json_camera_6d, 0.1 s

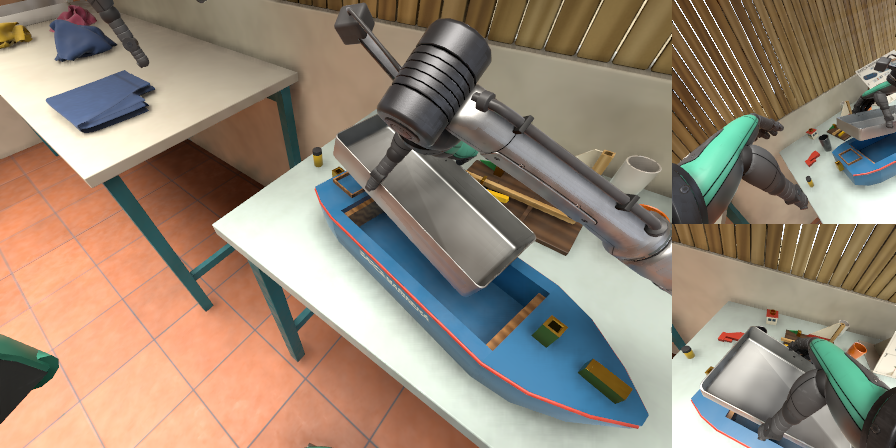R 100 -85 437, -20 39 90, 77 -50 39, 96, tips 16 -19 120, 21 113 120, 4 111 123, -13 111 119, -28 105 101. L -228 -270 423, 59 51 63, -69 72 7, 96, tips 15 12 123, 21 -106 124, 4 -106 125, -13 -107 122, -28 -104 102. Base. Head 18 40. Camera 466, -5 -66 -75
{"right": {"position": [0.100, -0.085, 0.437], "rotation": [-0.603, -0.772, 0.199, 0.772, -0.503, 0.389], "gripper": 0.096, "thumb": [0.016, -0.019, 0.120], "index": [0.021, 0.113, 0.120], "middle": [0.004, 0.111, 0.123], "ring": [-0.013, 0.111, 0.119], "little": [-0.028, 0.105, 0.101]}, "left": {"position": [-0.228, -0.270, 0.423], "rotation": [0.413, 0.477, -0.776, -0.693, 0.717, 0.071], "gripper": 0.096, "thumb": [0.015, 0.012, 0.123], "index": [0.021, -0.106, 0.124], "middle": [0.004, -0.106, 0.125], "ring": [-0.013, -0.107, 0.122], "little": [-0.028, -0.104, 0.102]}, "base": [0.000, 0.000, 0.000], "head": [0.321, 0.697]}

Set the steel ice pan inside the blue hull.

{"right": {"position": [0.097, -0.077, 0.446], "rotation": [-0.593, -0.779, 0.202, 0.781, -0.495, 0.381], "gripper": 0.096, "thumb": [0.012, 0.004, 0.124], "index": [0.023, 0.091, 0.126], "middle": [0.004, 0.097, 0.125], "ring": [-0.013, 0.101, 0.122], "little": [-0.028, 0.105, 0.101]}, "left": {"position": [-0.228, -0.270, 0.422], "rotation": [0.413, 0.477, -0.776, -0.693, 0.717, 0.071], "gripper": 0.096, "thumb": [0.015, 0.012, 0.123], "index": [0.021, -0.106, 0.124], "middle": [0.004, -0.106, 0.125], "ring": [-0.013, -0.107, 0.122], "little": [-0.028, -0.104, 0.102]}, "base": [0.000, 0.000, 0.000], "head": [0.321, 0.697]}
